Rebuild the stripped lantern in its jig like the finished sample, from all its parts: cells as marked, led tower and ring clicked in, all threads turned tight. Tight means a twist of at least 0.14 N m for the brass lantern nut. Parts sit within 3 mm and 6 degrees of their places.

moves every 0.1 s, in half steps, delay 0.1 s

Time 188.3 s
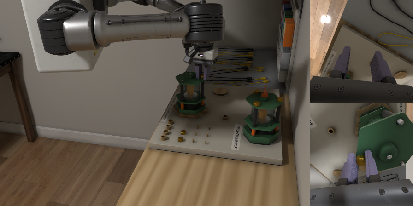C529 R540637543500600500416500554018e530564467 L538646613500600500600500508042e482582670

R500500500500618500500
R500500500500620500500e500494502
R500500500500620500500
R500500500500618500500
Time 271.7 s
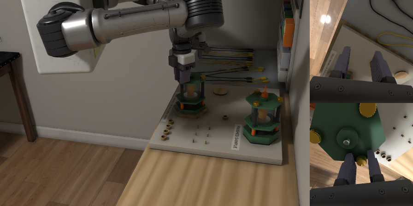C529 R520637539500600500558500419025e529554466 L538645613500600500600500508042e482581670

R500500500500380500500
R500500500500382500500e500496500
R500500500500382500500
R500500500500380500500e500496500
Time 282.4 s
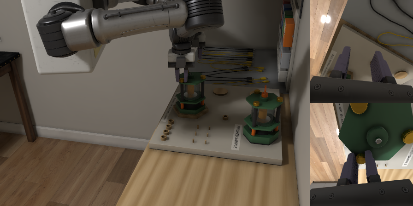C529 R519637538500600500598500479018e529554466 L538646613500600500600500508042e482582670

R502502502502600500500
R504502502502600500500e500498500
R504502502500600500500
R502500500500602500500
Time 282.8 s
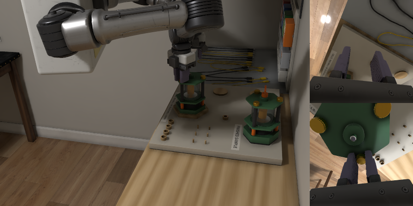C529 R519637539500600500559500419018e529555466 L538645613500600500600500508042e482582670

R500500500500602500500
R500500500500602500500
R500500500500598500500e500498502
R500500500500484500500
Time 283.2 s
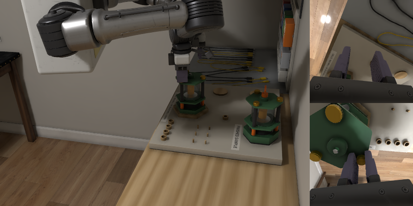C529 R520637539500600500490500400017e529555466 L538645613500600500600500508042e482581670

hold
hold
hold
hold
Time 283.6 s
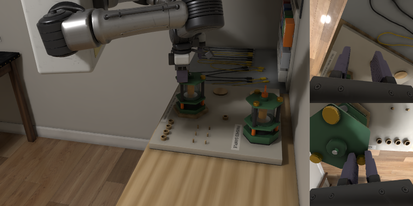C529 R520637539500600500497500400017e529555466 L538645613500600500600500508042e482581670

R500500500500498500510
R500500500500498500508
hold
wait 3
R500496500 L500498498
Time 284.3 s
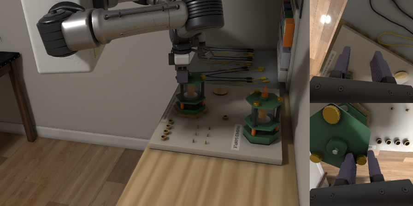C529 R520637539500600500497500400025e529555466 L538645613500600500600500508042e482581670

R498480500 L497484490500504500500
R498462498500496500500 L493472473500508500482
R496456480500480500500 L484478440500516500500
R494460457500458500500 L475494407500526500500
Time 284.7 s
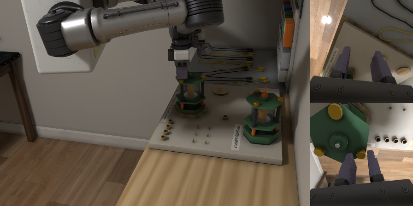C529 R519632538500600500500500400025e529553465 L537642609500600500600500504042e483581670

R489472431500436500500 L468510390500530500500
R486484416500422500500 L466518390500530500500
R485494410500416500500e478486415 L468526396500530500500
R485498410500414500500e474488419 L473536407500526502500
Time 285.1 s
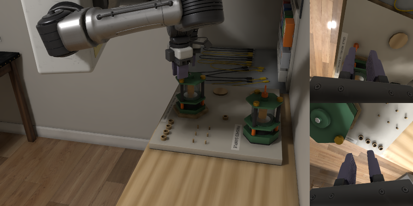C529 R517627523500600500547500412025e526548451 L530644587500600500598500482024e494586662

R484504412498414500500e472492419 L482556440500516502500
R484510418498418500500e470500421 L493568473498508500500
R488518439500438500500e475506443 L496566496e499526490
R492520461500460500500 L500552500
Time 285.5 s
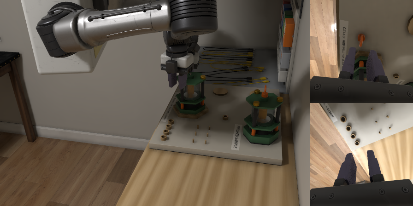C529 R513628505500600500589500454025e520547433 L527656576500600500596500471024e502595652

R498512482500480500500 L502530500
hold
hold
R502500500498500500500
